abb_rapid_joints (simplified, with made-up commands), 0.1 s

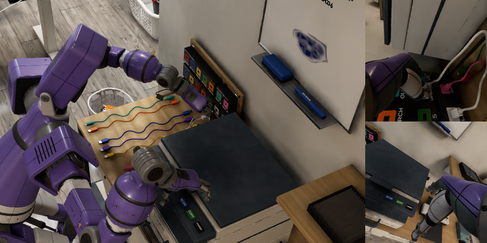R joints 62 88 31 99 -89 115 -172, 341 -481 459, 0 0 -100, 100 0 0, 96, tips 15 -12 123, 21 106 124, 4 106 125, -13 107 122. L joints 109 37 -84 86 69 -31 -33, 685 65 164, 62 4 -78, -22 97 -13, 4, tips 11 -33 124, 16 -59 126, 7 -44 66, -10 -42 59. Torso joints 363. Base. Camera -61 -1308 1675, 30 64 -71, 92 -38 4
T_ROB_R: MoveAbsJ [61.7,87.6,30.9,98.7,-88.6,114.6,-171.8], v10, fine, tool0;
T_ROB_R: g_MoveTo 96.0;
T_ROB_R: Set_thumb [14.9,-12.0,123.1];
T_ROB_R: Set_index [21.1,105.6,124.2];
T_ROB_R: Set_middle [3.9,106.3,125.3];
T_ROB_R: Set_ring [-12.5,106.7,121.6];
T_ROB_L: MoveAbsJ [108.8,37.1,-84.4,85.6,68.8,-31.3,-33.2], v10, fine, tool0;
T_ROB_L: g_MoveTo 3.9;
T_ROB_L: Set_thumb [10.5,-33.0,124.0];
T_ROB_L: Set_index [16.2,-59.4,125.7];
T_ROB_L: Set_middle [6.7,-44.4,66.4];
T_ROB_L: Set_ring [-10.0,-42.1,58.7];
Set_torso [362.8];
Set_base [0.0,0.0,0.0];

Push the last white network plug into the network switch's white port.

T_ROB_L: MoveAbsJ [109.8,36.5,-85.8,84.0,70.7,-30.3,-34.4], v80, fine, tool0;
T_ROB_L: g_MoveTo 0.0;
T_ROB_L: Set_thumb [12.3,-38.7,122.8];
T_ROB_L: Set_index [16.8,-53.9,124.2];
T_ROB_L: Set_middle [6.7,-44.5,66.2];
T_ROB_L: Set_ring [-10.0,-41.9,58.0];
Set_base [-0.1,0.0,0.0];
